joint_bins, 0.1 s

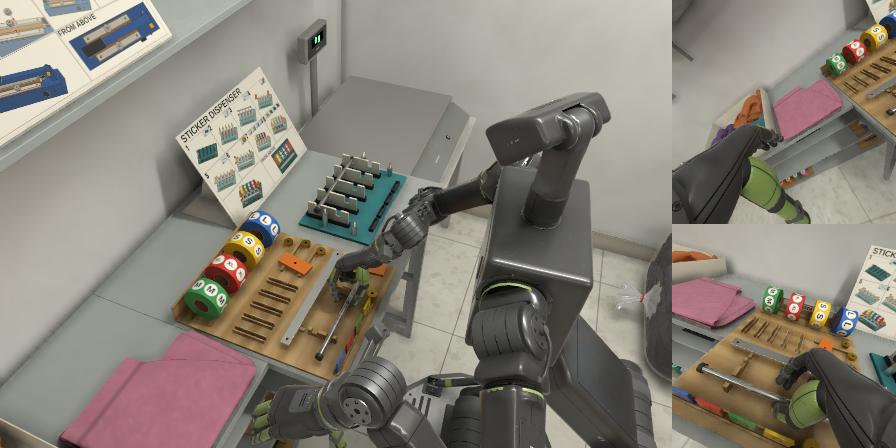R joints 40 21 -63 133 15 -98 91, 368 28 832, 4 42 -91, 100 -9 0, 23, tips 15 28 125, 24 66 125, 7 65 125, -10 40 66, -21 39 59. L joints 140 107 -100 125 -91 95 -161, 310 440 1019, -1 0 -100, -100 0 1, 96, tips 15 12 123, 21 -106 124, 4 -106 125, -13 -107 122, -28 -104 102. Torso joints 326. Base. Camera 147 783 1792, 23 -70 -68, -95 -31 0

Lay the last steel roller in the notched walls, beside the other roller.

125 129 126 127 124 132 128 59 128 128 128 128 128 128 128 128 128 128 128 128 128 128 128 128 128 128 128 128 128 128 255 128 128 128 128 128 128 128 128 128 128 128 128 128 128 128 128 128 128 128
